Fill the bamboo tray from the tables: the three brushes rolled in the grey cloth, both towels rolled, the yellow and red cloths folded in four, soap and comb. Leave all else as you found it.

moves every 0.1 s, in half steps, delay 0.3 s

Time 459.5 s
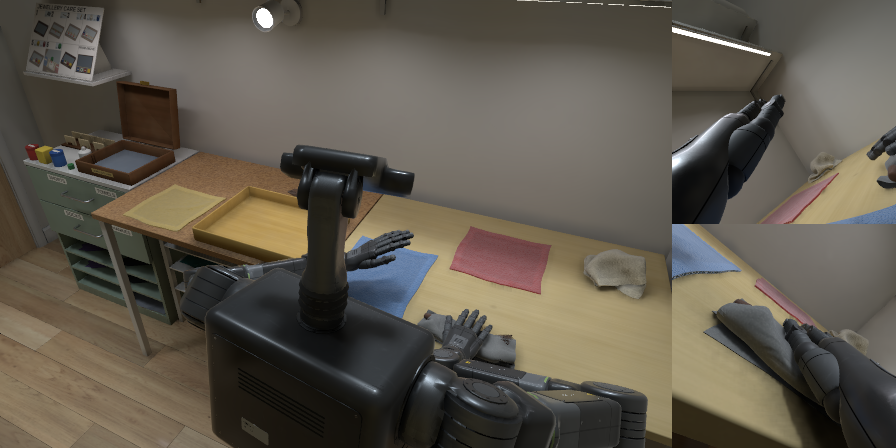C533 R574723452525588539547453575030t555604574i527644597m504654602r482645597l460623585e610669368 L539693495590544494457590504030t556396574i527356597m504346602r483355597l460378586e422679463

hold
R502498499
hold
Rt501500501
Rt502500501
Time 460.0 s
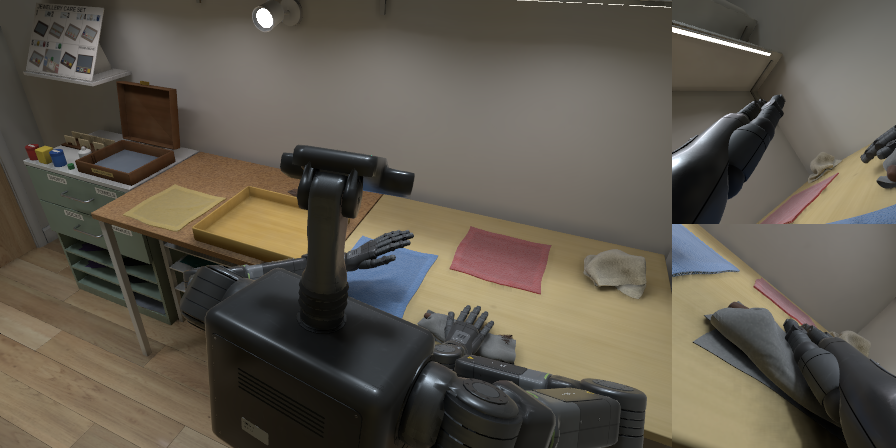C533 R576723455525588539547453575030t555604574i527644597m504654602r482645597l460623585e610668368 L539693495590544494457590504030t556396574i527356597m504346602r483355597l460378586e422679463

R500502500t500500501
R502506501t501500500
R505504505
R508502508
R509502512
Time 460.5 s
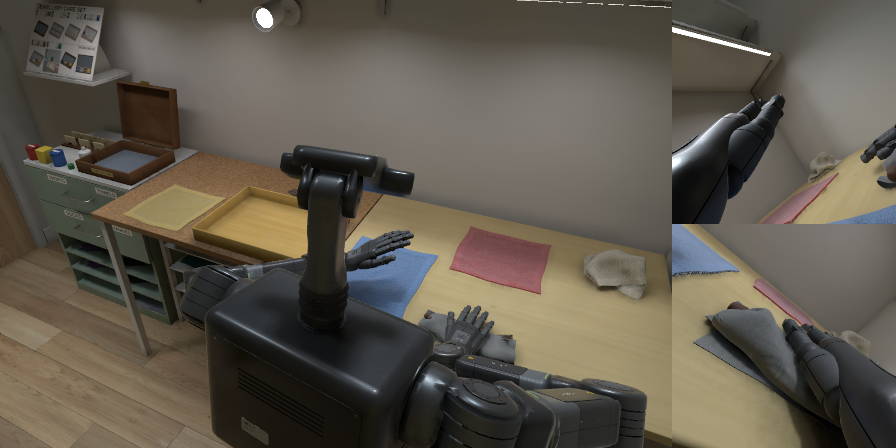C533 R576723455525588539547453575030t556604575i527644597m504654602r482645597l460623585e610668368 L539693495590544494457590504030t556396574i527356597m504346602r483355597l460378586e422679463

R510502514t501499500
R509502512t500500501e500492508
R509502512
R509502512
R510502514t499501500
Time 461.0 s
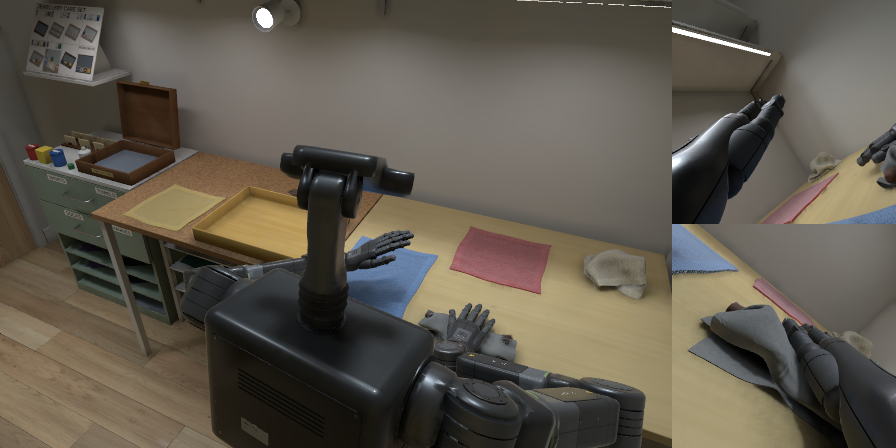C533 R578724458525588540548453575030t556604574i527644597m504654602r482645597l460623585e610668369 L539693495590544494457590504030t556396574i527356597m504346602r483355597l460378586e422679463

R510502514
R509502512
Rt501500500
R502502501t499500500
hold
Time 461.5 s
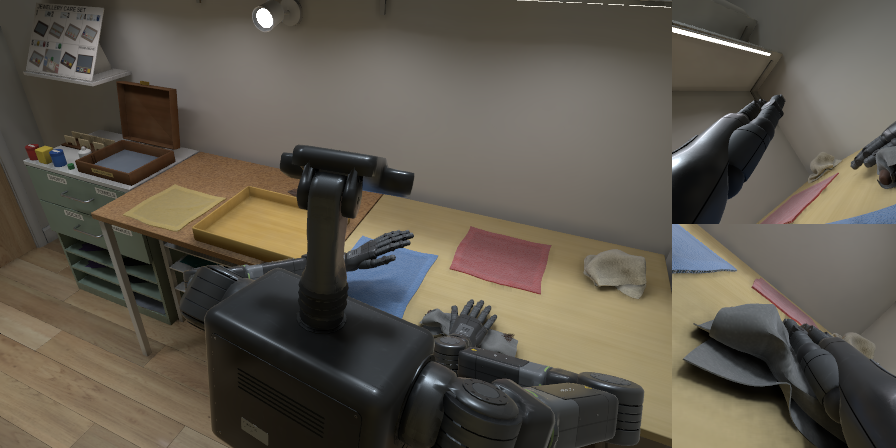C533 R580724461525588539547453575030t556604574i527644597m504654602r482645597l460623585e609667370 L539693495590544494457590504030t556396574i527356597m504346602r483355597l460378586e422679463

hold
hold
Rt499500500
R499498498
R499490496t499501500
